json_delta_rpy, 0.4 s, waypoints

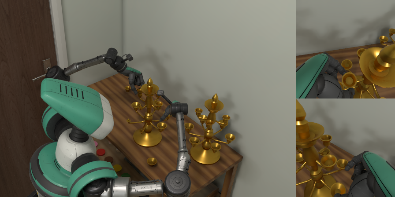R 523 80 224, -26 44 -86, 84 54 2, 38, tips 15 10 125, 15 83 126, 6 44 74, -10 40 66, -21 39 60. L 463 253 265, 3 -55 -83, -92 -35 19, 15, tips 15 -25 124, 15 -66 125, 6 -45 63, -10 -43 56, -22 -41 52. Base. Camera -166 -1066 1336, 36 71 -61, 90 -44 4

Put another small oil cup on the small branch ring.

{"right": {"position": {"x": 0.1, "y": -0.2, "z": 0.0}, "thumb": {"thumb_x": 0.1, "thumb_y": -0.3, "thumb_z": 0.0}, "index": {"index_x": 0.0, "index_y": 0.2, "index_z": 0.0}, "middle": {"middle_x": 0.0, "middle_y": -0.7, "middle_z": -0.6}, "ring": {"ring_x": -0.2, "ring_y": 0.4, "ring_z": -0.4}, "little": {"little_x": -0.4, "little_y": -0.1, "little_z": -0.6}}, "left": {"position": {"x": 0.7, "y": -0.1, "z": -2.1}, "rotation": {"roll": -0.2, "pitch": -0.5, "yaw": 0.0}, "grip": 0.01, "thumb": {"thumb_x": 0.3, "thumb_y": -6.9, "thumb_z": -1.3}, "index": {"index_x": 0.8, "index_y": 6.4, "index_z": -1.6}, "ring": {"ring_x": -0.1, "ring_y": -0.2, "ring_z": -0.1}, "little": {"little_x": 0.3, "little_y": 0.0, "little_z": 0.0}}, "base": {"forward": 0.0, "left": -0.1, "turn_left": 0.0}}
